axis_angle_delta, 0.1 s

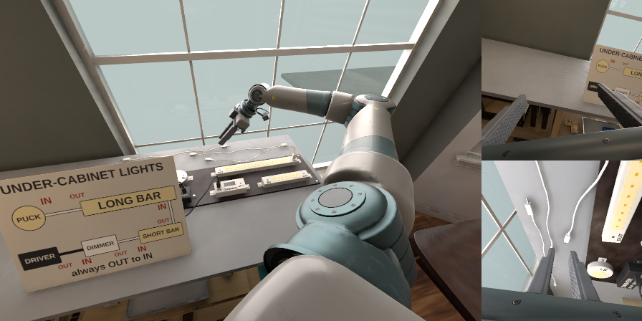R 594 -523 119, 50 33 -80, -65 75 -10, 26. L 461 470 274, 76 -55 -35, -45 -83 32, 128. Base. Head -50 41. Camera 107 -65 570, 48 -58 -65, -77 -64 0

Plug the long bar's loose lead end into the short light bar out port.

right position: 1.5 2.3 -4.6; rotation: 0.38 0.63 -0.67 8.1
left position: 0.0 0.0 0.0; rotation: -0.39 -0.90 -0.18 0.1
base: 0.0 0.0 0.0
